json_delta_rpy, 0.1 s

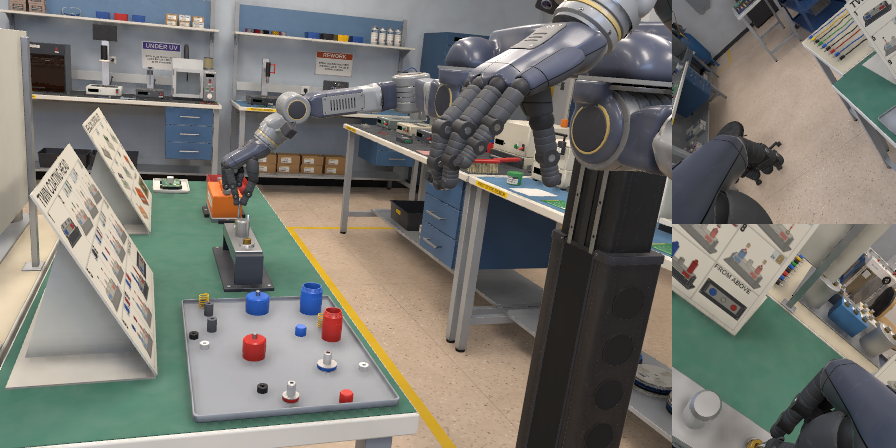R 479 -459 999, 0 0 -100, 100 0 0, 0, tips 15 36 125, 17 51 126, 6 44 68, -10 41 60, -21 40 54. L 361 380 1226, 0 0 -100, -100 0 0, 96, tips 15 12 123, 21 -106 124, 4 -106 125, -13 -107 122, -28 -104 102. Base. Camera 664 867 1314, -29 -92 -26, -96 28 8

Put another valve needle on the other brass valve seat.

{"right": {"thumb": {"thumb_x": -0.2, "thumb_y": -1.1, "thumb_z": 0.1}, "index": {"index_x": -0.4, "index_y": 1.2, "index_z": 0.4}}}
